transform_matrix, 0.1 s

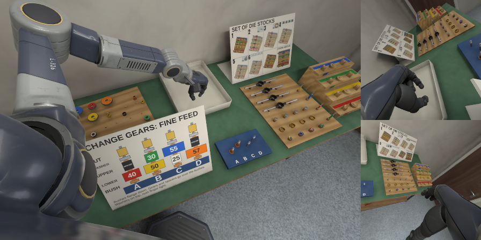R 432 -402 451, 0 0 -100, 100 0 0, 96, tips 15 -12 123, 21 106 124, 4 106 125, -13 107 122, -28 104 102. L 581 163 190, 1 0 -100, -86 51 0, 8, tips 15 -30 124, 16 -64 126, 6 -43 74, -10 -40 66, -22 -39 59. Base. Head 24 56. Camera 100 28 738, 52 23 -83, 40 -92 0
right matrix: 0.001 1.000 -0.002 0.432 1.000 -0.001 0.003 -0.402 0.003 -0.002 -1.000 0.451; gripper: 0.096; thumb: 0.015 -0.012 0.123; index: 0.021 0.106 0.124; middle: 0.004 0.106 0.125; ring: -0.013 0.107 0.122; little: -0.028 0.104 0.102
left matrix: -0.507 -0.862 0.006 0.581 -0.862 0.507 0.001 0.163 -0.004 -0.005 -1.000 0.190; gripper: 0.008; thumb: 0.015 -0.030 0.124; index: 0.016 -0.064 0.126; middle: 0.006 -0.043 0.074; ring: -0.010 -0.040 0.066; little: -0.022 -0.039 0.059
base: 0.000 0.000 0.000
head: 0.411 0.970

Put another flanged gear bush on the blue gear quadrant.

right matrix: 0.001 1.000 -0.003 0.432 1.000 -0.001 0.000 -0.401 0.000 -0.003 -1.000 0.451
left matrix: -0.618 -0.786 0.003 0.557 -0.786 0.618 0.000 0.206 -0.002 -0.002 -1.000 0.185; gripper: 0.009; index: 0.015 -0.064 0.126; little: -0.021 -0.039 0.059
